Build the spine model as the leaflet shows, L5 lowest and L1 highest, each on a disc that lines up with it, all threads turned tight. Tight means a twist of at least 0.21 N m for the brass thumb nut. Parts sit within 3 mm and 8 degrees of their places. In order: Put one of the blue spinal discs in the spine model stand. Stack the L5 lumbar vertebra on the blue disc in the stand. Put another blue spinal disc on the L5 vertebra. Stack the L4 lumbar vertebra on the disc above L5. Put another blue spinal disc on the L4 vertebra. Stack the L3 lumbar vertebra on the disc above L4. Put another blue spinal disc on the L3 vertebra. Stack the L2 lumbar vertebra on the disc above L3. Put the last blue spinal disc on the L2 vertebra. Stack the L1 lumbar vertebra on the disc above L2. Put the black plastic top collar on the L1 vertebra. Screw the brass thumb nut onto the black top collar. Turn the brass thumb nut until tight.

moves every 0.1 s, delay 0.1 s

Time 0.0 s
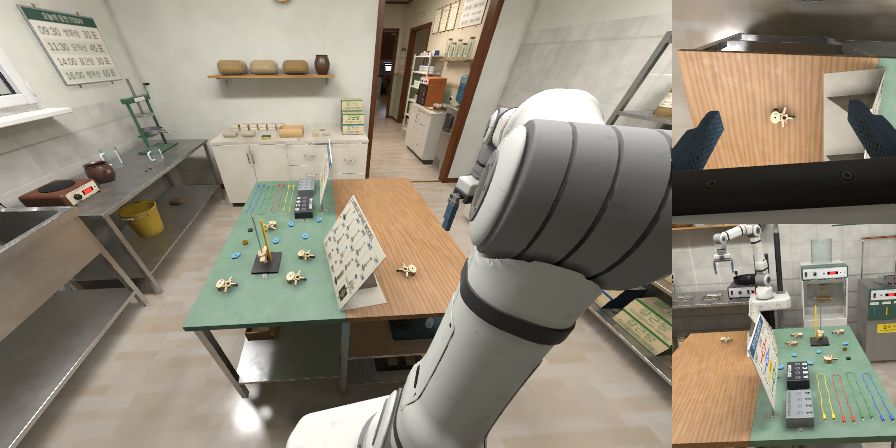C537 R584589366500600500402500481110e539523285 E489537

hold
E491501
E468503
E435507
E402510
E376513
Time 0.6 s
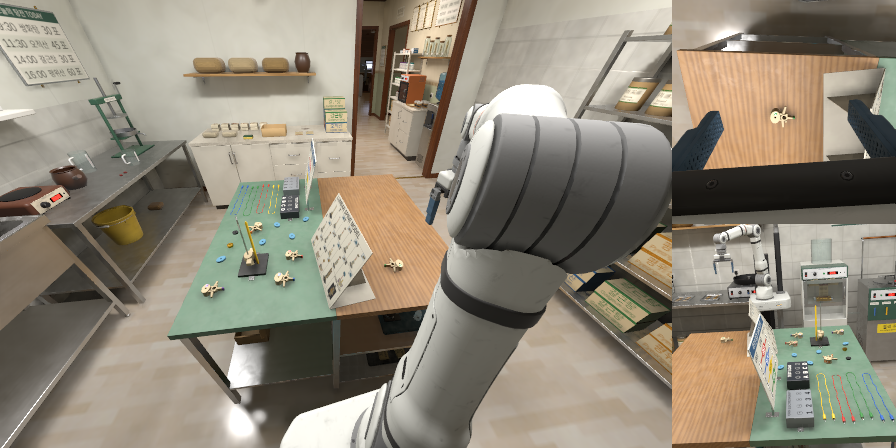C538 R568589374500600500404500471110e533522289 E483537

E362515
E363515
E377513
E404510
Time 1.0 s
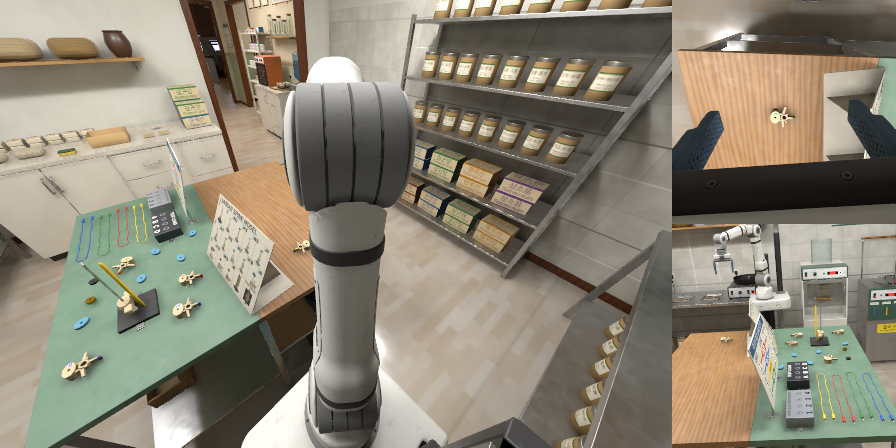C541 R483588389500600500433500425110e497521298 E452541

E440506
hold
hold
hold
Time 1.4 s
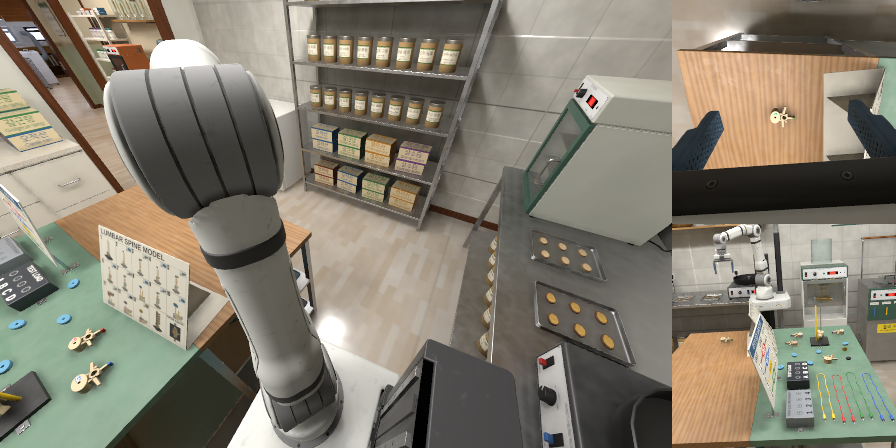C543 R433587375500600500461500408110e476521294 E433542

hold
hold
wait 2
B501500504
B503500512
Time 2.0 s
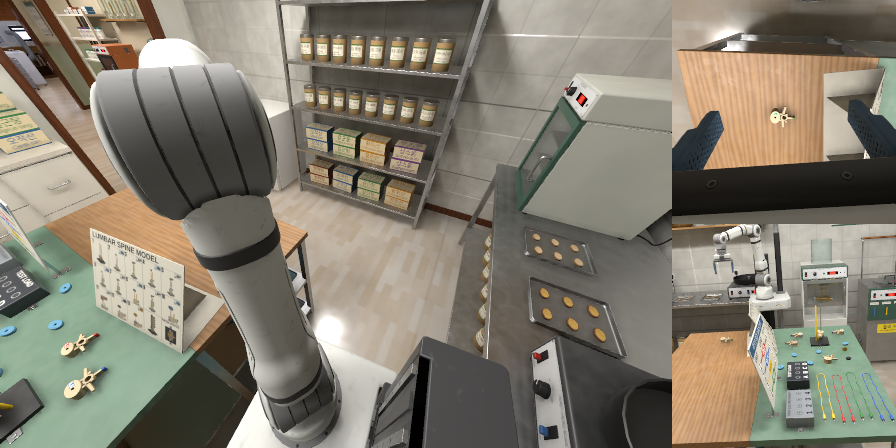C543 R431587374500600500463500407110e475521293 E432543

B506500525
R499500500 B508500539
B510501552
R499500499 B512501565
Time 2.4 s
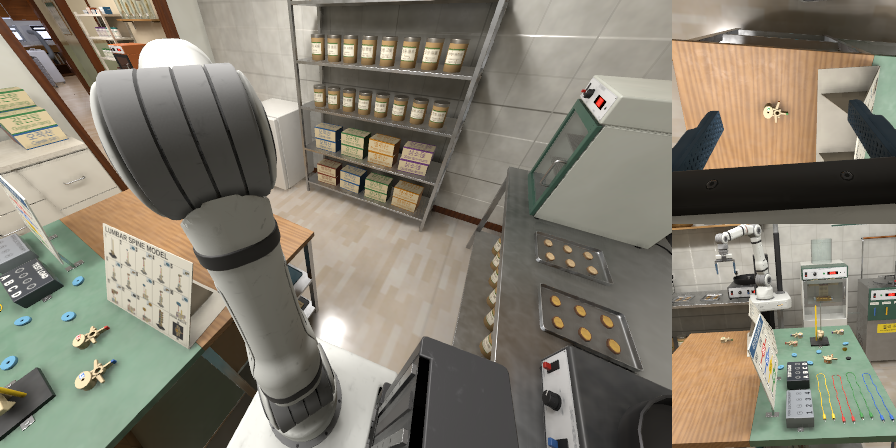C543 R431587374500600500463500407110e475521293 E432543

B515502576
B517502585
B518503594
R499500500 B519503600
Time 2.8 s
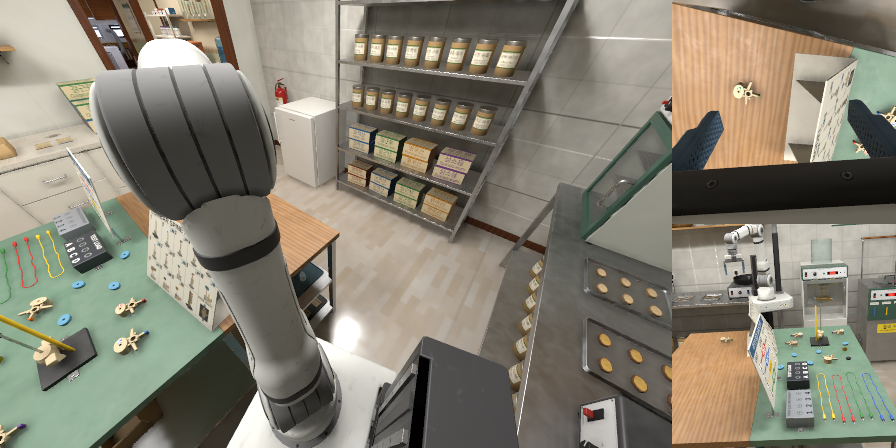C543 R431587374500600499463499407110e475521293 E432543

B520505606
B521505610
R500500499500499500500 B520505613
B521508613
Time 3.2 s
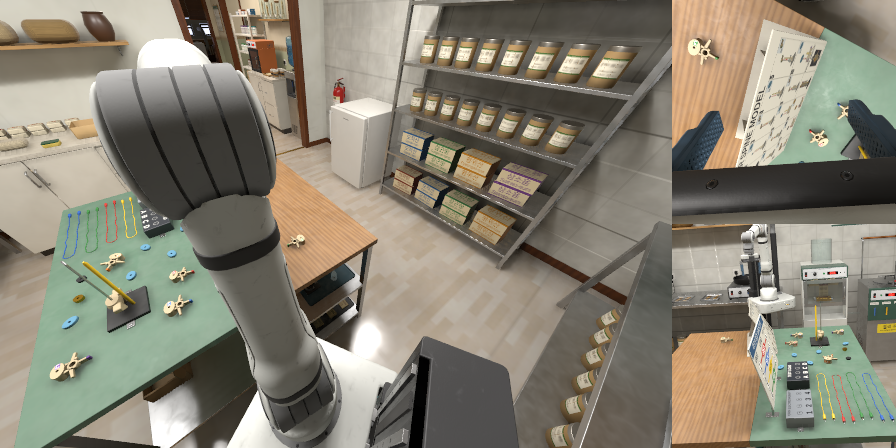C543 R431587374500600500463500407110e477521294 E432543

R499500499 B522510605
B517507595
B516508590
R504499501 B519514571
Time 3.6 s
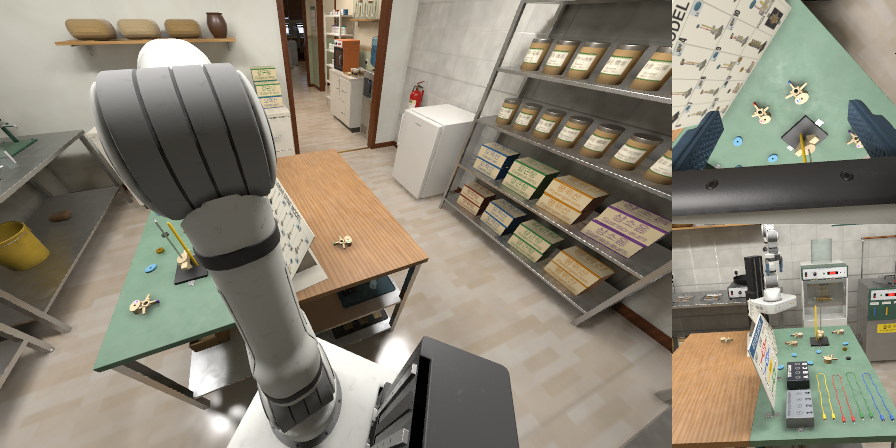C543 R430587374500600499463499407110e475521293 E432543

B517513562
R502500501 B514510554
R509499504500501501500 B513514543
B510515534
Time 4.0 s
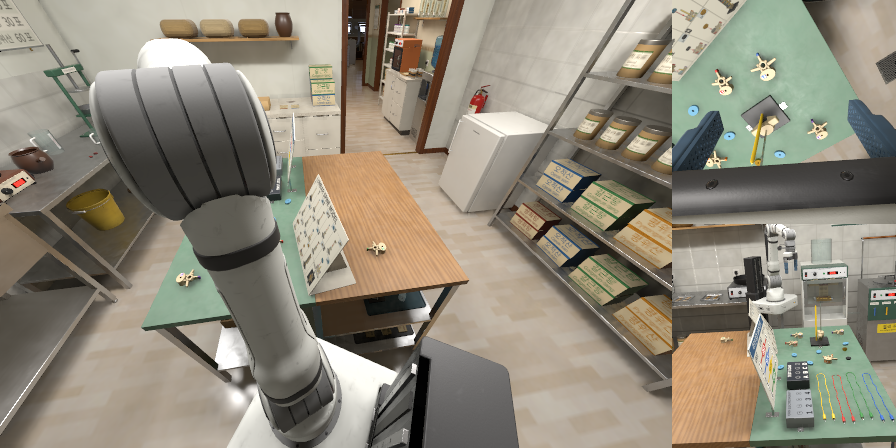C543 R430587374499600499463499407110e474521292 E432543

R498501499 B506514532
B505515525
B502516514
R498500499 B501516511
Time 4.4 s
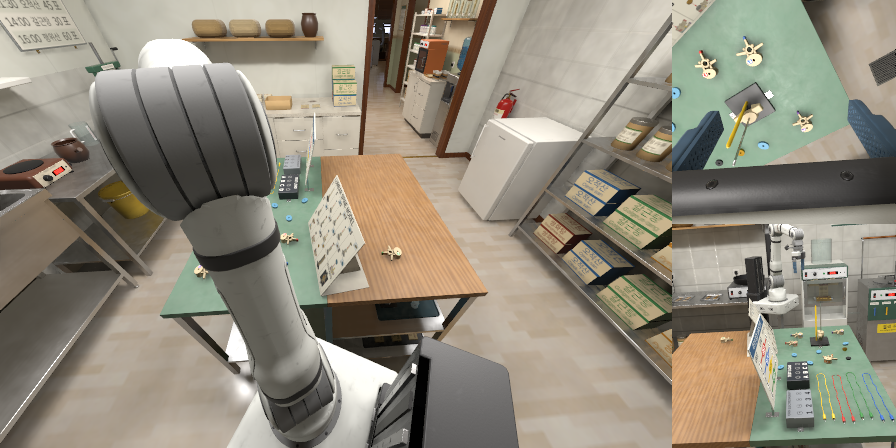C543 R431587374500600500463500407110e475521293 E432543

R504499501 B507516519
R501499500 B518517532
B529516541
B537514545
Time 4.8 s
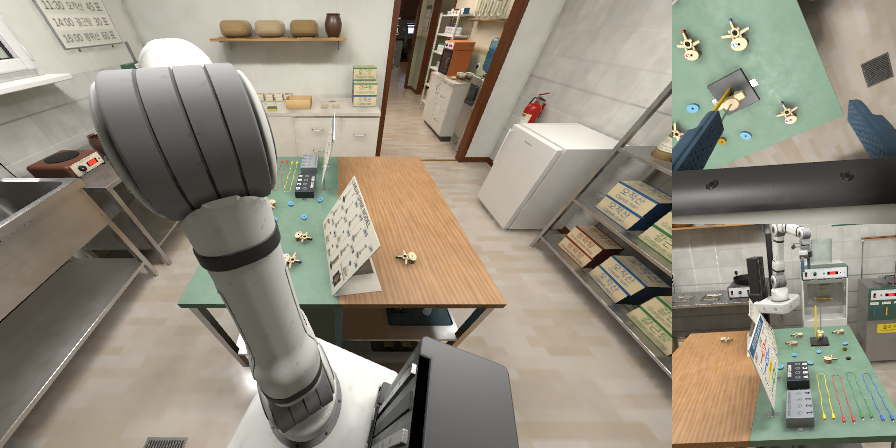C543 R431587374500600500463500407110e476521294 E432543

B542514556
R499500499 B544514563
B541513565
R503500501 B536514561
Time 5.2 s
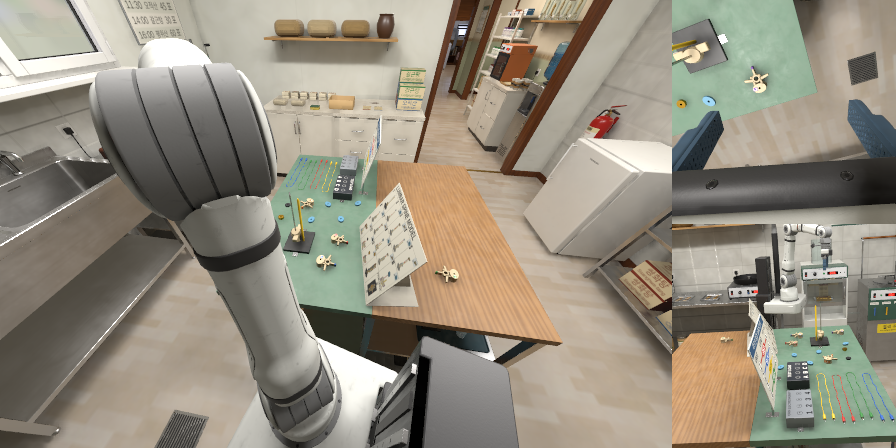C543 R431587374500600500463500407110e476521293 E432543

B529517544
B517516529
R504499500 B505517510
hold
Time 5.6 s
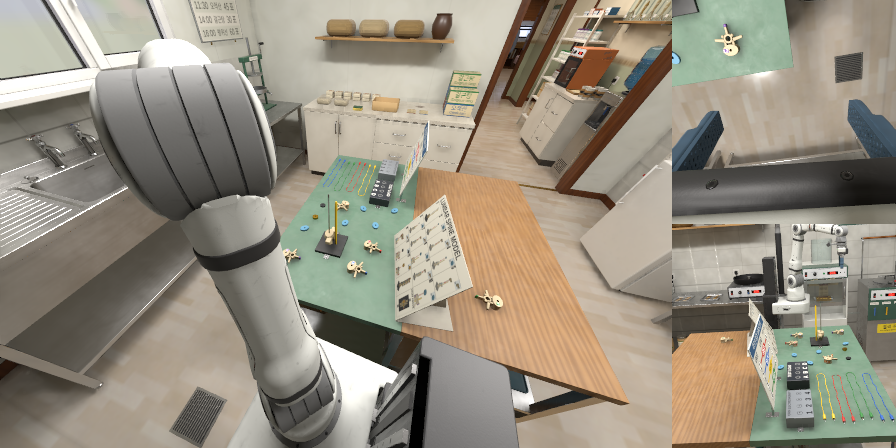C543 R431587374500600500463500407110e476521293 E432543

hold
R499501501
R499501502
hold
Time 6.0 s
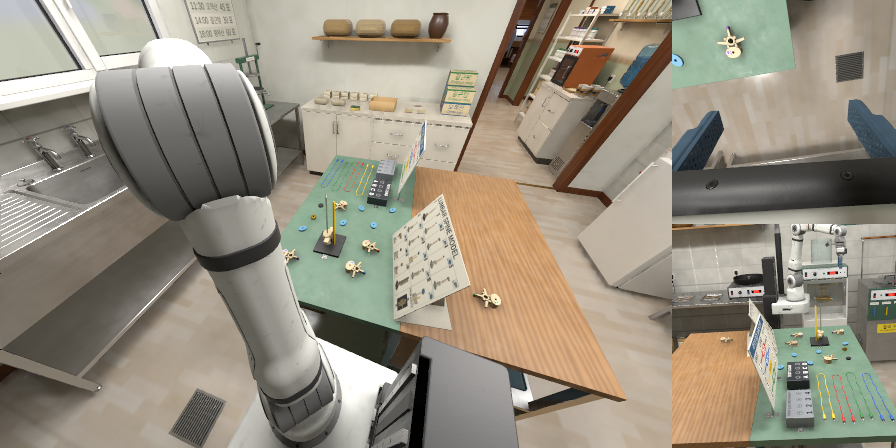C543 R431587374500600500463500407110e475521293 E432543

hold
hold
hold
R503507505501501502460 B500500500
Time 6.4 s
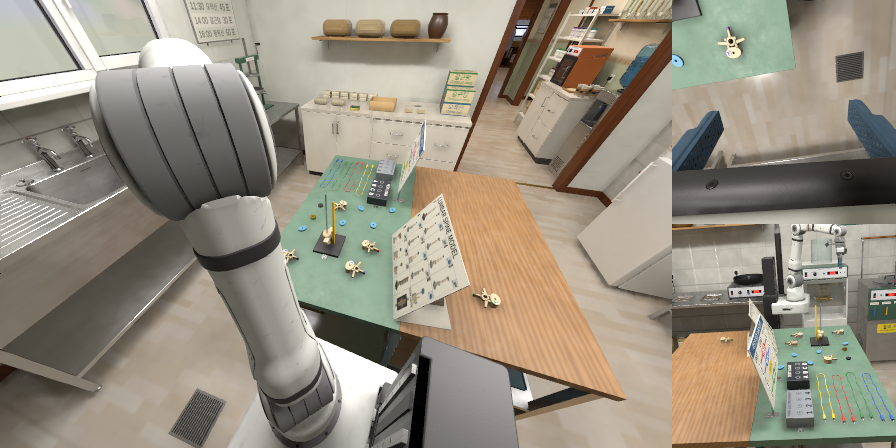C543 R431587374500600500463500407110e475521293 E432543

R506516510503503505460
R507527517504504509460
R510533521506505512462
R511538526507505515500
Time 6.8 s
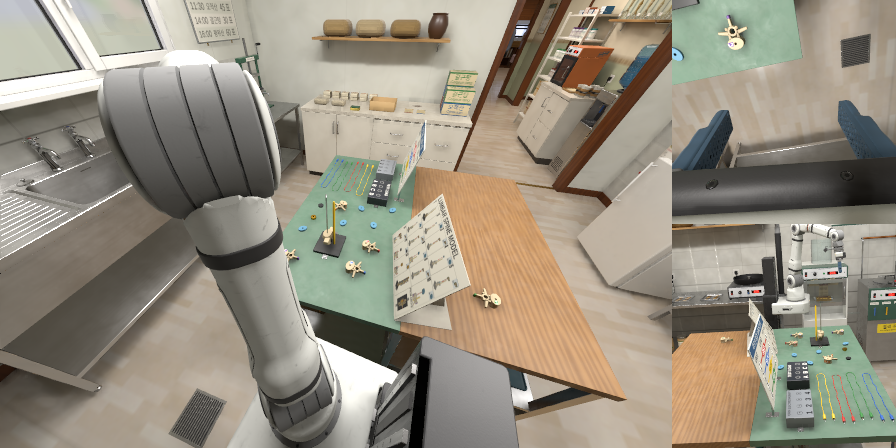C543 R434597381488599506458500409084e476521294 E432543

R511541529508505516500
R511543531509505516500
R511542532509506515500
R512542534509508514500
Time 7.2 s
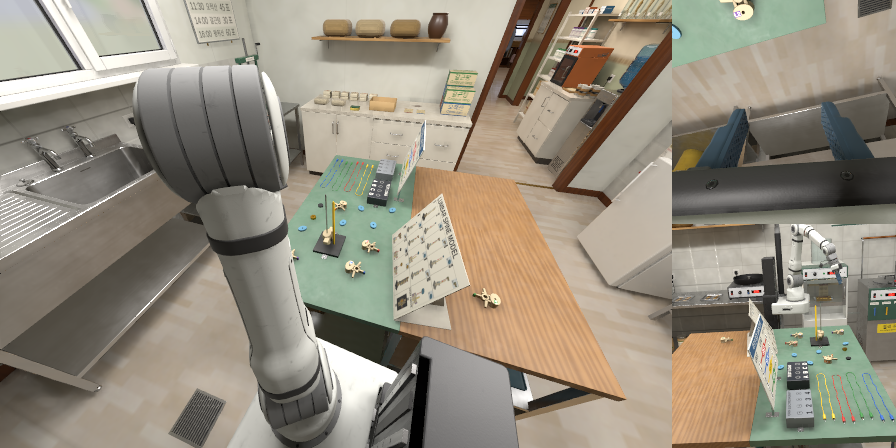C543 R438613392469593517452500412064e477521298 E432543

R513543535508509513500
R515543535507510510500
R516543536507511508500
R516542536507512507500
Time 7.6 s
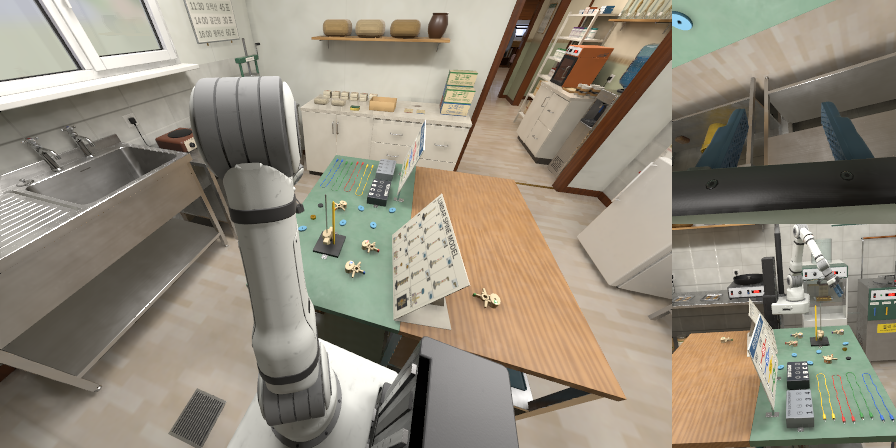C543 R444633408456583533439499421064e478527317 E432543

R517543536506513506500
R518543536505514505500
R519543536505514504500
R519542536505514503500
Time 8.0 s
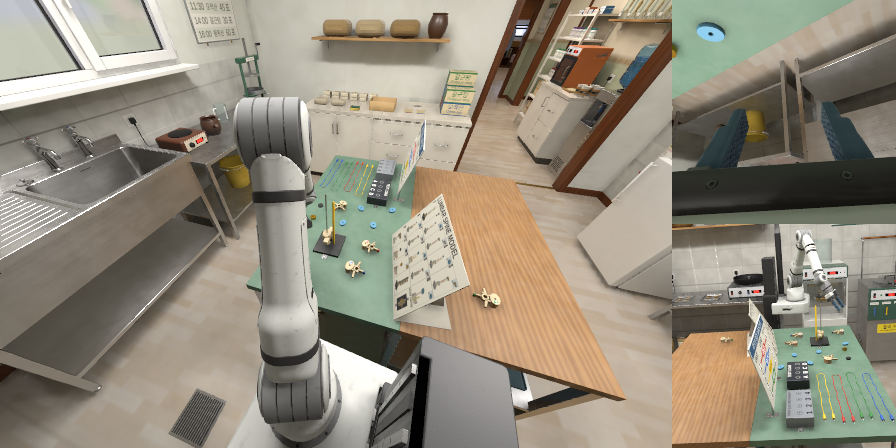C543 R452651424458577548425500434064e480536335 E432543

R519542536505515503500
R519542536504516502500
R519541535503516502500
R518538532503514502500
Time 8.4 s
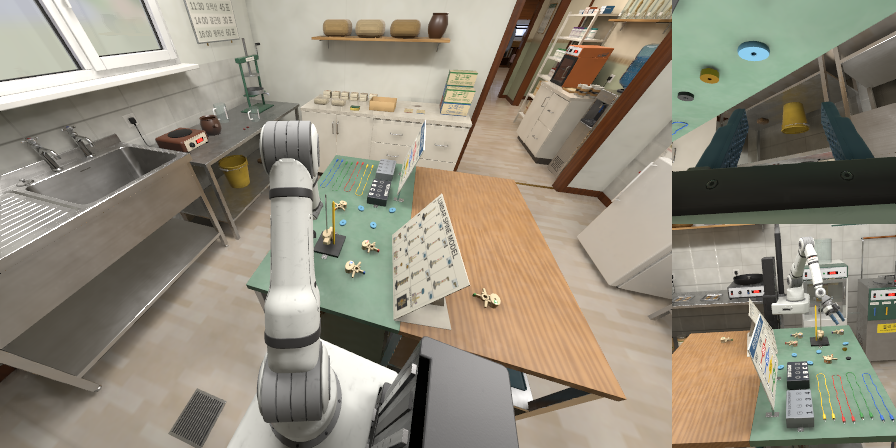C543 R459667437466573559413500450064e481546347 E432543

R516533528503512501500
R512525522502510500500
R507517515502507500500
R503509508
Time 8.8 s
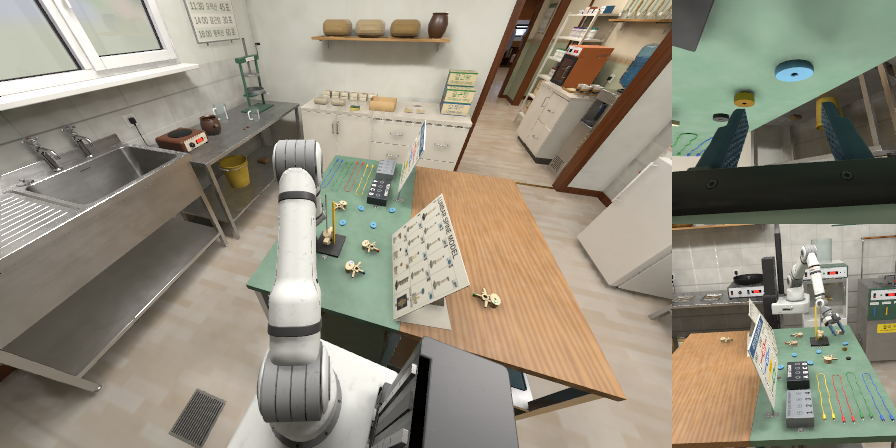C543 R465680447475571565406500465064e481559358 E432543

hold
hold
hold
hold
R495505503
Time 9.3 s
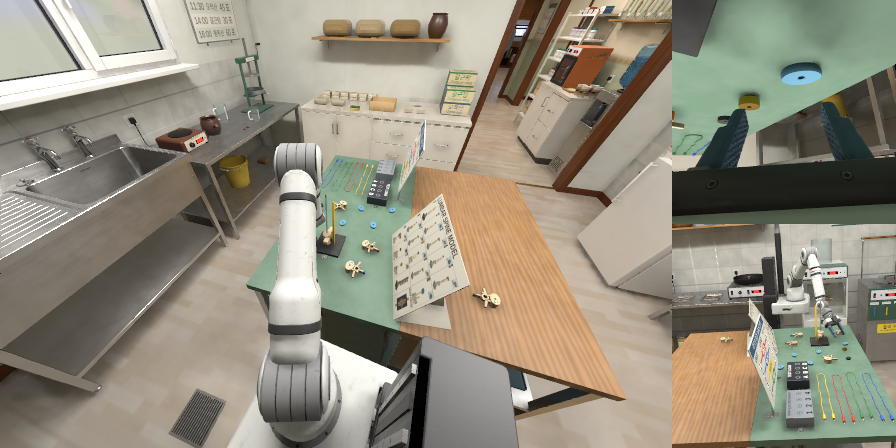C543 R466682449476571567406500466064e481562360 E432543

R491511506500498500500
R487517508500497500500
R486518509500496500500
R488518508500497500500
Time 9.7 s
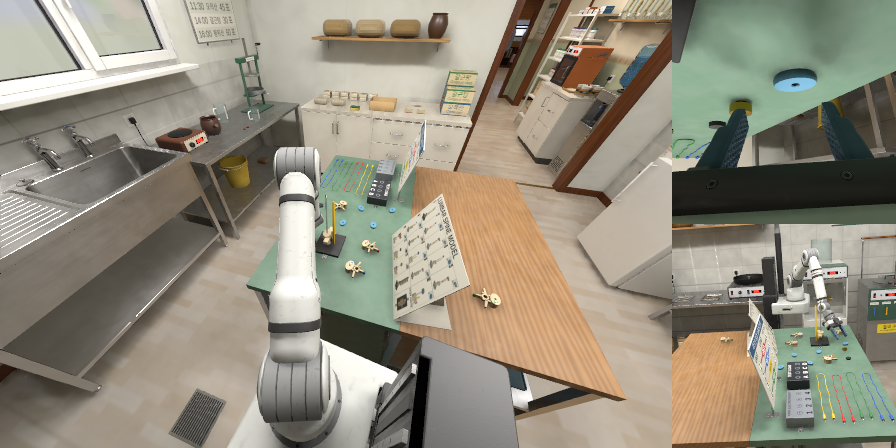C543 R462686451475571566407500464064e480566363 E432543

R491517507500498500500
R495513505
R498509504500500500460
R500505502500500500460
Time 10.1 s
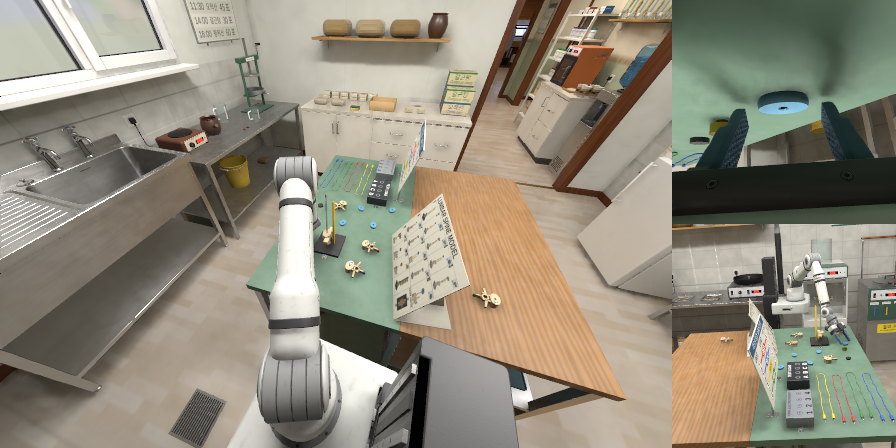C543 R458693454473571565408500461064e478573367 E432543

R500501500500500500460
R500499500500500500460
R500499500500500500490
R500500500500500500490
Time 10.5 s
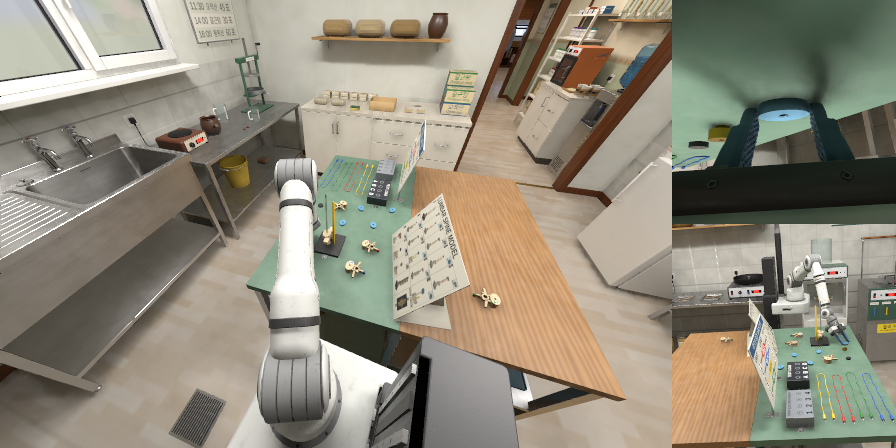C543 R458694454473571565408500461045e478574368 E432543

R500498500500500500490
R500492501
R499484503
R495474508500498500500
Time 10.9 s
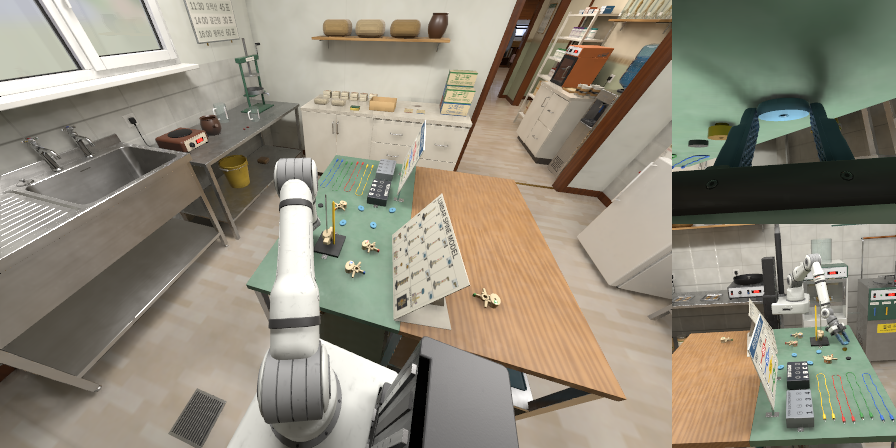C543 R458692455473571565408500461045e478572366 E432543

R491466513500497500500
R489456518500497500500
R489450521500497500500
R490446523
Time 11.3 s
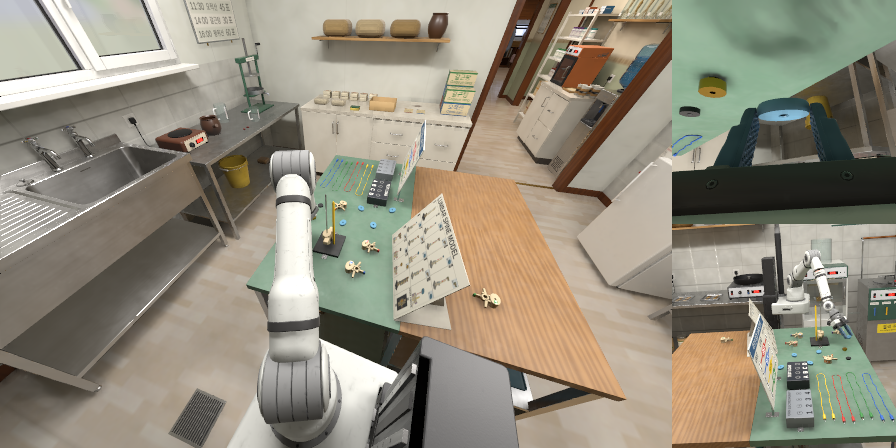C543 R455679459470571564409500458045e477566363 E432543

R492445523501499500500
R494443522501501500500
R497442520500502500500
R500442519500504500500
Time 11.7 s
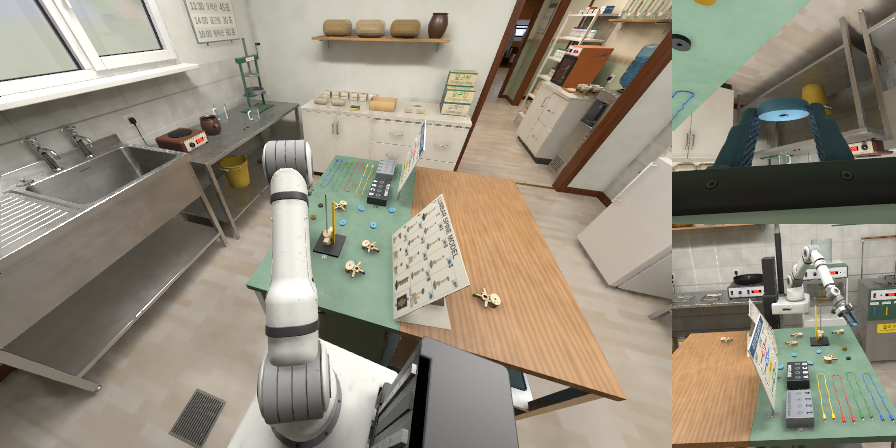C543 R451656469469571564410500456045e476559358 E432543

R504441518500507501500
R508441515500510501500
R513442511500513500500
R518445507500517500500
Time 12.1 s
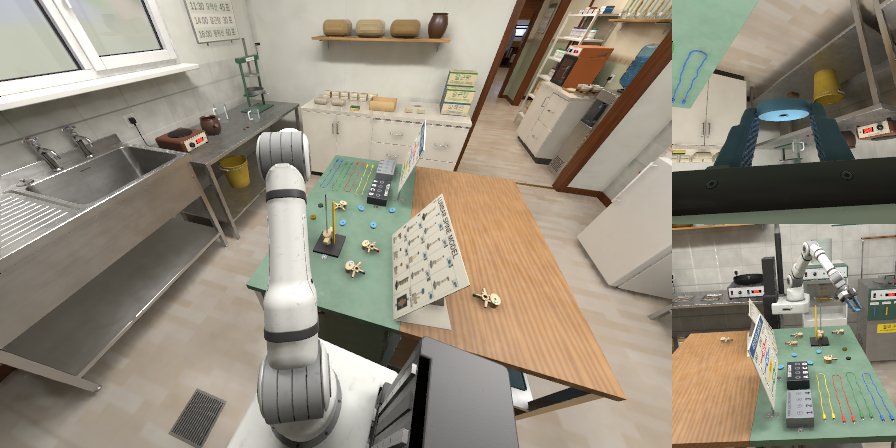C543 R453628477477571567406500467045e476551351 E432543

R522449502500520500500
R526457496500523500500
R528465491500525500500
R528473486500527500500
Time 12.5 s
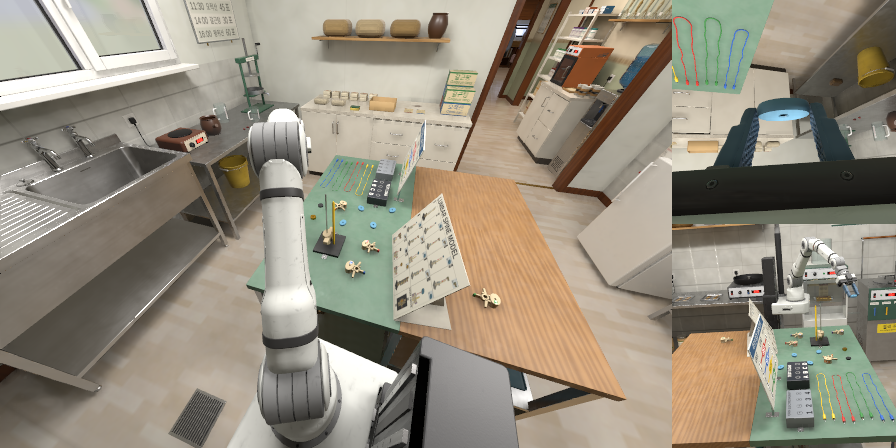C543 R462609477494571570400500492045e475546346 E432543

R528481482500527500500
R528488479500527500500
R527494476500528500500
R525498474500528499500
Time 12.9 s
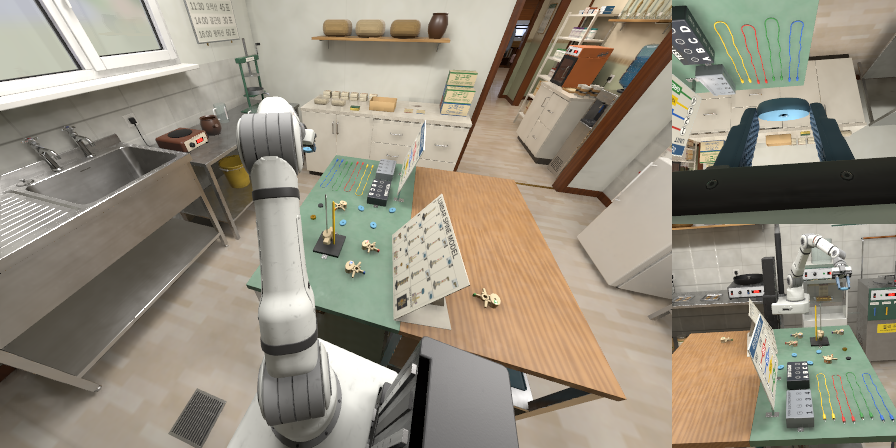C543 R474600470521571567405499531045e474541340 E432543

R523503471499527499500
R522507469499527500500
R521511467499528500500
R517515466499528500500
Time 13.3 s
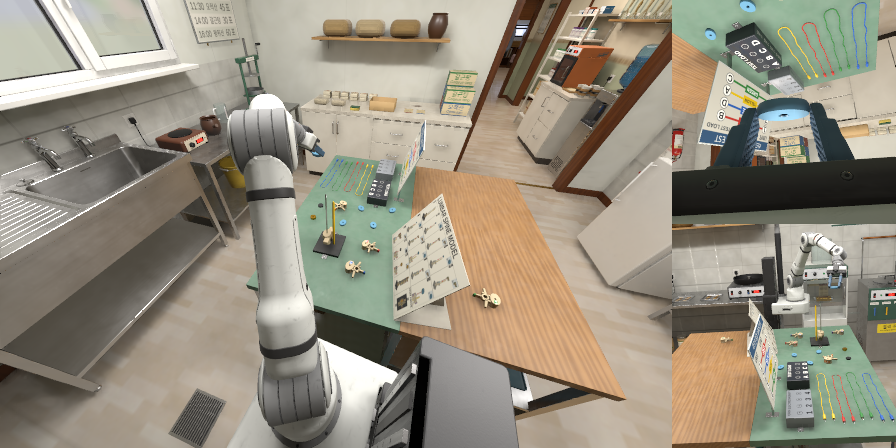C543 R485600457549570552428499569045e472539337 E432543

R515518465499527500500
R513521463499527500500
R510523462499526500500
R506525464499524501500
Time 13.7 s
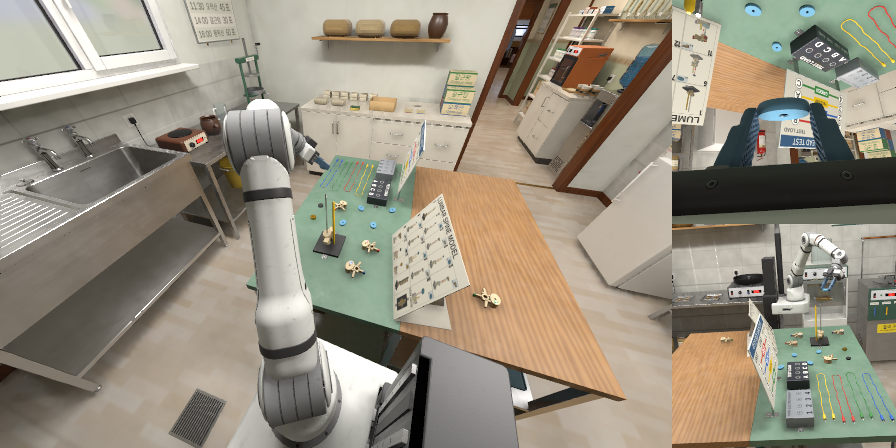C543 R491607442565570529460499592045e471540338 E432543

R503524468499521501500
R500520476499516500500
R499515484499510500500
R499508491499505500500
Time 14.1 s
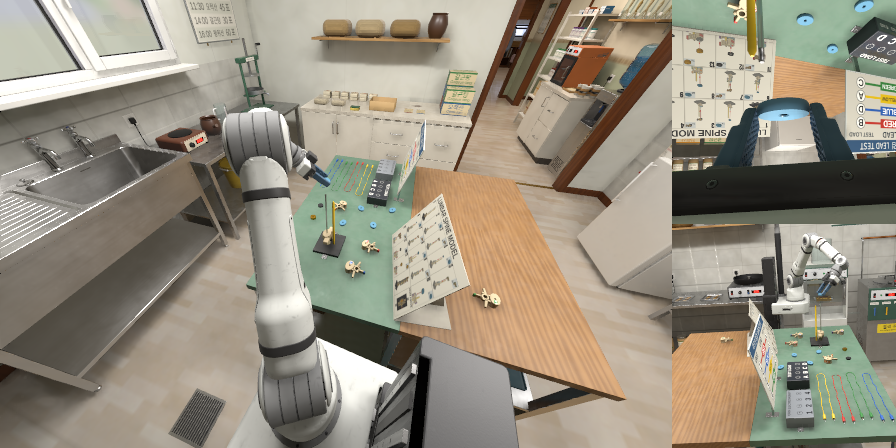C543 R492615431570570512484499599045e470541339 E432543

R500503496
hold
hold
R500501500500506501500
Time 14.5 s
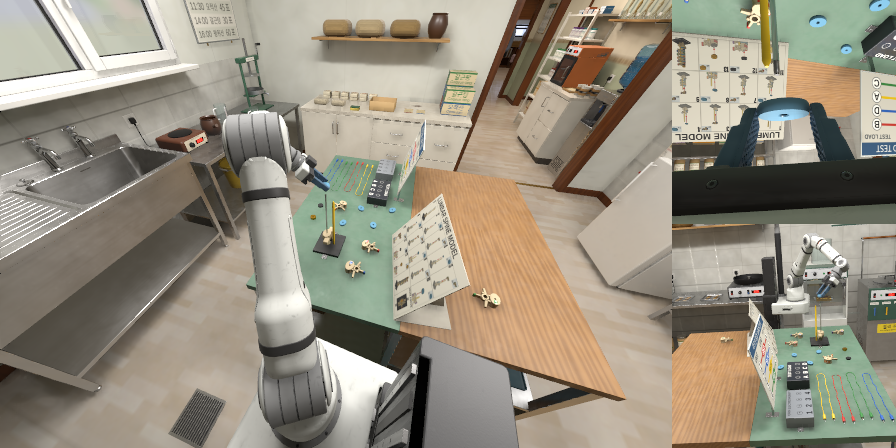C543 R492617428571570508489500599045e470541340 E432543

R500501499500512501500
R500504498499516500500
R500506497499518500500
R500508497500519500500
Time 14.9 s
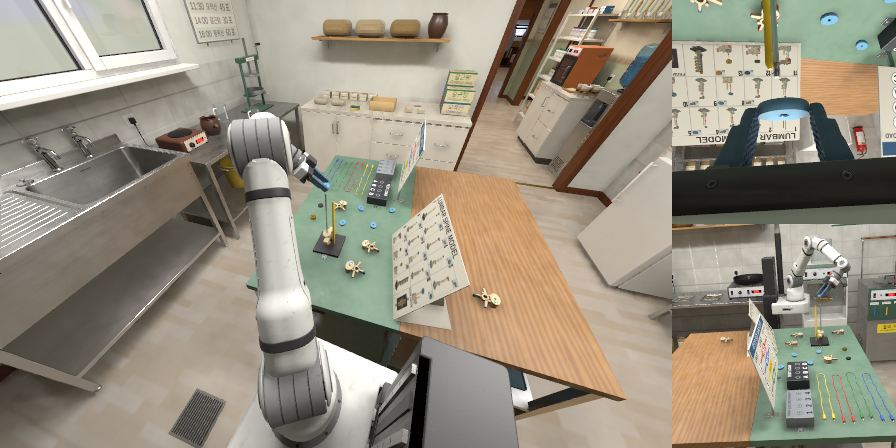C543 R492618428570571497503500600045e469545344 E432543

R500509498500517500500
R500508498499512500500
R500506499500508500500
R500507499500504500500
